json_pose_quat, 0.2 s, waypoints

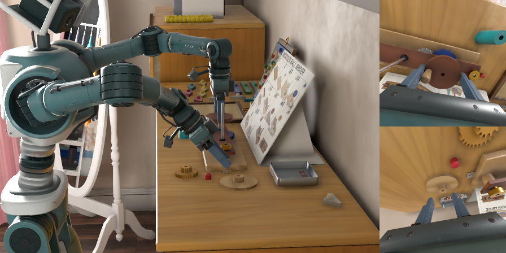R 510 -185 1099, 65 -2 -76, 1 100 -2, 44. L 529 137 1131, 0 0 -100, 0 100 0, 83. Base. Camera 333 -1754 1660, 5 96 -28, 100 -6 -1
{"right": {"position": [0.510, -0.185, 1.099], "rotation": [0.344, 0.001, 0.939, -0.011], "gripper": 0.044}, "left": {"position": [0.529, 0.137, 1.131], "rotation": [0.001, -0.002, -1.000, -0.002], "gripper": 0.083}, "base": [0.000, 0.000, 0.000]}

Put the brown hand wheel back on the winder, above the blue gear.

{"right": {"position": [0.511, -0.185, 1.098]}, "left": {"position": [0.529, 0.137, 1.122], "gripper": 0.073}}
